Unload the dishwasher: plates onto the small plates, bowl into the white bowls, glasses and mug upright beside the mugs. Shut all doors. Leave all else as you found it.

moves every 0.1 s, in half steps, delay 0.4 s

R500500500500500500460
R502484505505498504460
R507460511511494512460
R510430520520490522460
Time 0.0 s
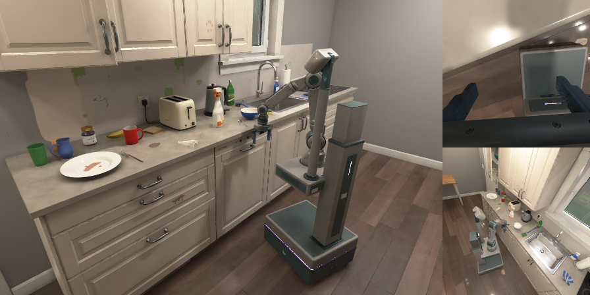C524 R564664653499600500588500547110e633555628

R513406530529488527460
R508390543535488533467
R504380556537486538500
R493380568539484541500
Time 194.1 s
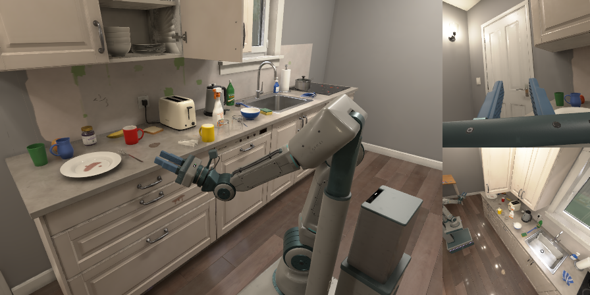C524 R448579427410459513515500599035e580563405

R500456500e500456500
R500458500e500456500
R500456500e500456500
R500456500e500456500
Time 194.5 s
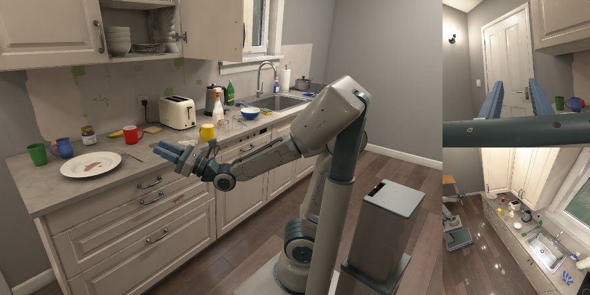C524 R448570427410459513515500599035e579554405

R500458500e500456500
R500456500e500458500
R500456500e502458501
R502456501e500458500
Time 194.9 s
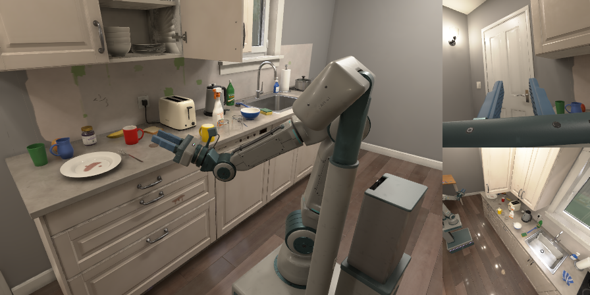C524 R448561427410459513515500599035e579545405

R500460500e498456499
R500458500e500456500
R500458500e500456500
R502456501e500456500
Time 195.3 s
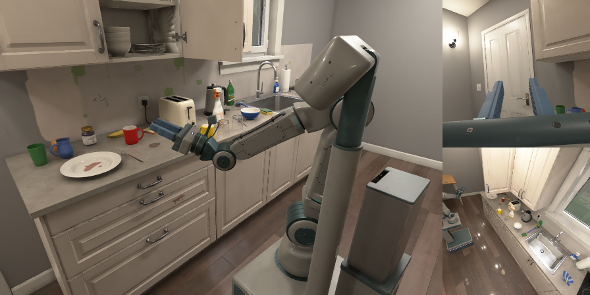C524 R448552427410459513515500599035e580536405

R500454500e500456500
R499456502e500456500
R499456502e500456500
R500458500e500456500
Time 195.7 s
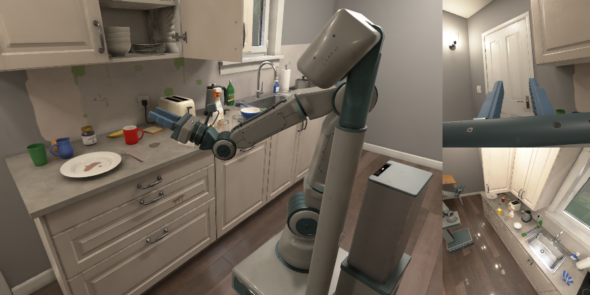C524 R448543427410459513515500599035e579527405

R500456500e500456500
R500456500e500456500
R500458500e500456500
R500458500e500458500
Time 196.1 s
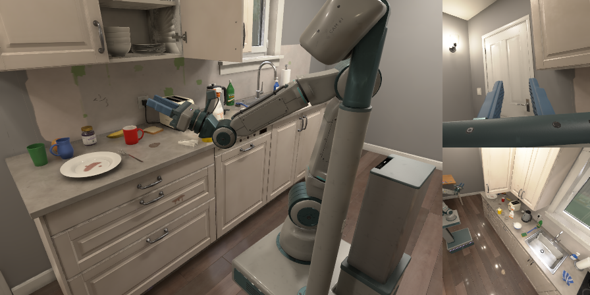C524 R448534427410459513515500599035e579518405

R500458500e500458500
R500456500e500458500
R502460501e500456500
R500468500e496456501
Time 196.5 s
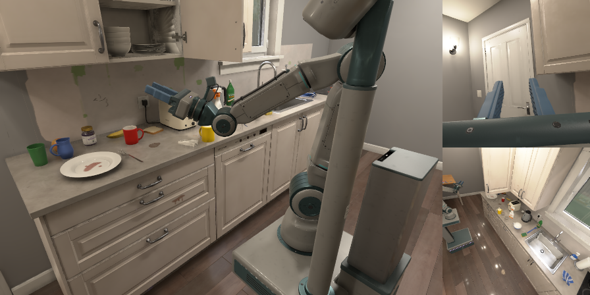C524 R448525427410459513515500599035e579509405

R500476500e493462502
R500484500e497476501
R500490500e500490500
hold
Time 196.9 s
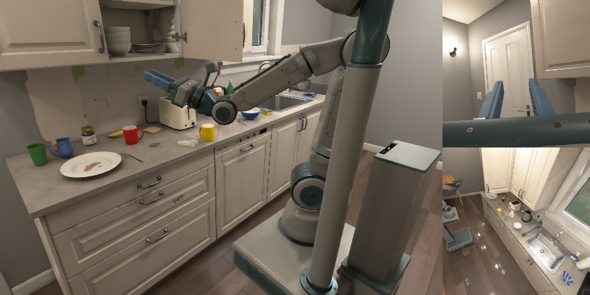C524 R448516427410459513515500599035e579500405

hold
hold
B499500497
B499500489
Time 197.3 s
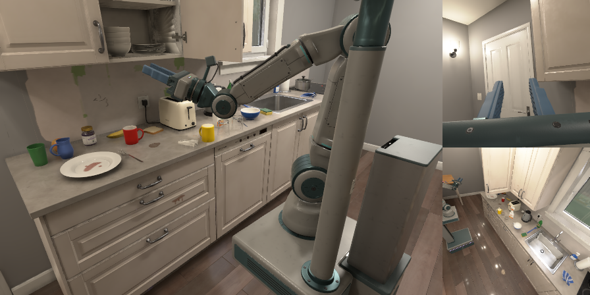C524 R448514427410459513515500599035e578497405

B500500476
R501500503 B500500463
R501500504 B500500452
B500500443
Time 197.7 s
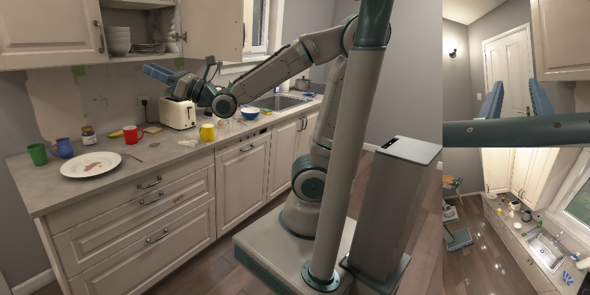C524 R448514427410459514515500599035e578497405

R502498501 B500500435
B500500429
B500500423
B500500419
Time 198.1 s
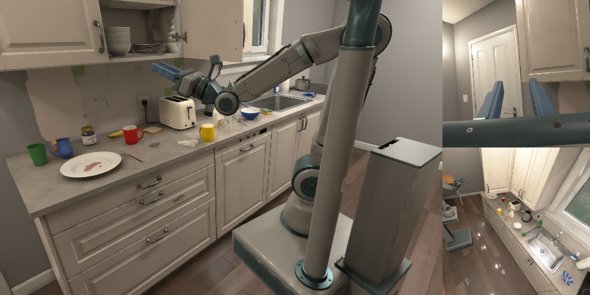C524 R453514441412459523526500597035e579497405

R501500503 B500500417
B500500417
B500500418
B500500421
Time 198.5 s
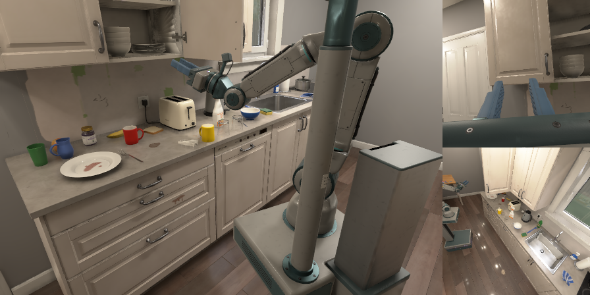C524 R464514465418459541545500589035e581497404

B500500427
B500500434
B500500442
R498500499 B500500452
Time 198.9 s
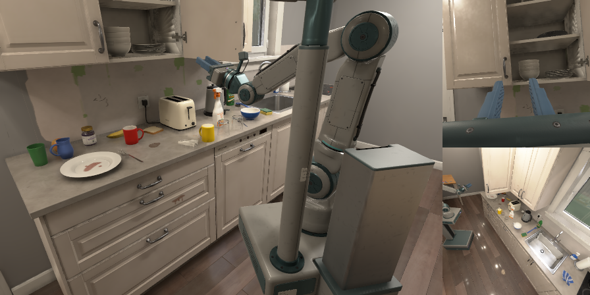C524 R486514492432459561567500575035e582497402

B500500463
B500500475
R499498497 B500500486
B503500493
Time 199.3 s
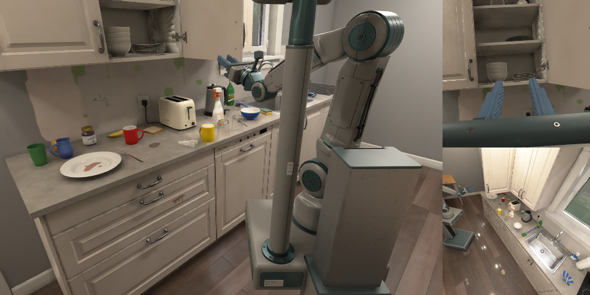C524 R503514506443459572579500562035e583497401

B510500490
R499500502 B521500479
B533499465
R502502507 B544498454
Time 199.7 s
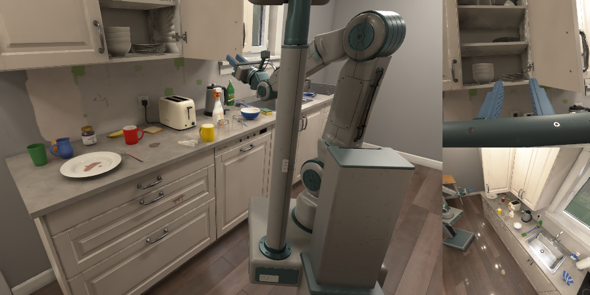C524 R509513509447459575582500558035e583497400

B553497445
R503500503 B560497440
B565496435
R504500501 B568496431
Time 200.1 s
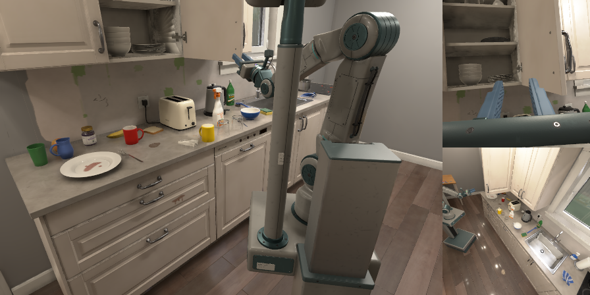C524 R517513523452459578585500552035e584497407

B570495429
B569496431
B566496434
B560496439
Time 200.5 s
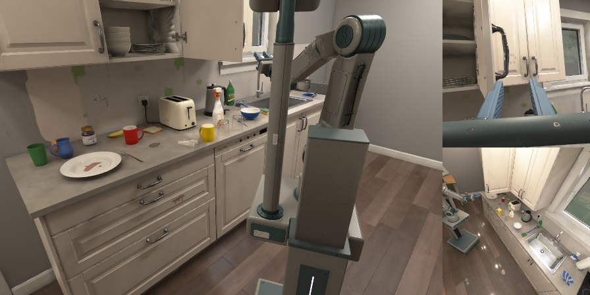C524 R545513556467459585593500536035e589497429

B553497445
B545498456
R497498497 B536498467
B525499476
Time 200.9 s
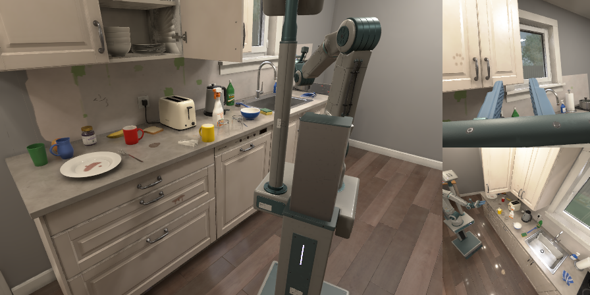C524 R587514590487459590599500515035e604497459

B512499488
R495498496
hold
hold
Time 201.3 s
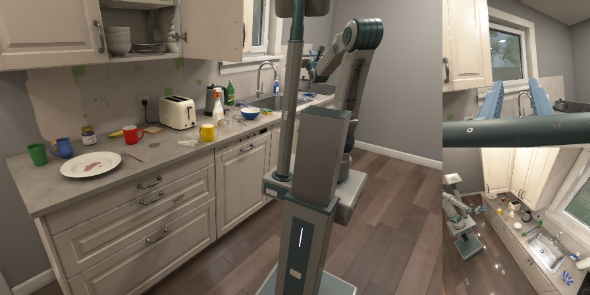C524 R609514602496459591600500504035e611497469

hold
hold
hold
B501500501
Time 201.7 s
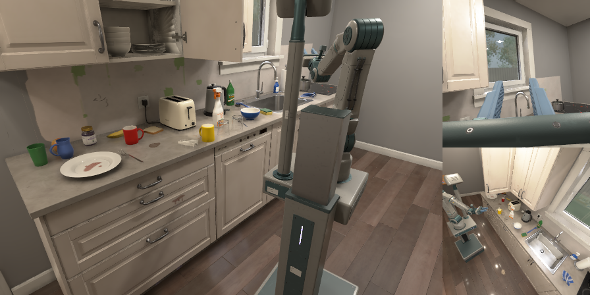C524 R611513603497459591600500503035e613497471

B505500505
B512500512
B520500522
B529501532
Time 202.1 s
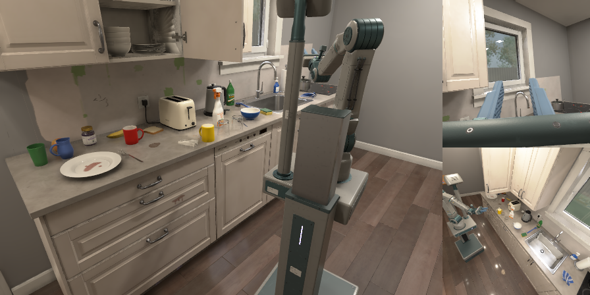C524 R611513603497459591600500503035e613497471

R499500502 B537502541
B544502548
B550503553
B557504558
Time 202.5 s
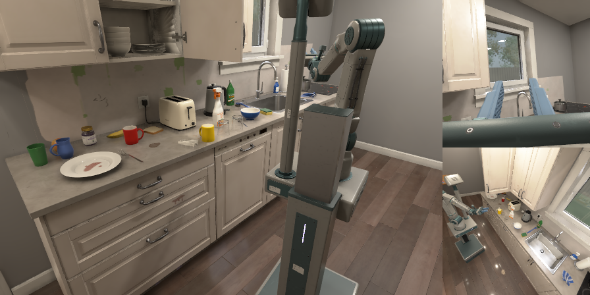C524 R610513609493459591600500508035e617497478

B562504564
R499502502 B566505566
B570505569
B573506572
